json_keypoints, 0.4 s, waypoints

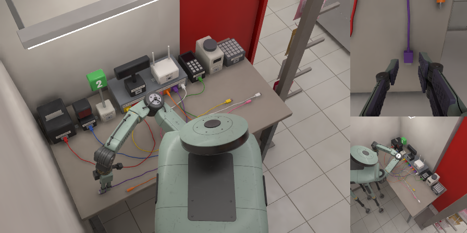R 131 466 65, -9 17 -98, -88 -47 0, 35. Base. Camera -577 99 1771, 54 2 -84, 3 -100 -1
{"arm": {"points": [142.4, 446.2, 183.1, 155.4, 479.3, 65.2, 107.0, 453.5, 65.4]}, "base": [0.0, 0.0, 0.000]}

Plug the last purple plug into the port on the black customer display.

{"arm": {"points": [143.5, 444.9, 145.8, 154.8, 476.9, 27.9, 109.9, 453.1, 28.1]}, "base": [0.0, 0.1, 0.000]}
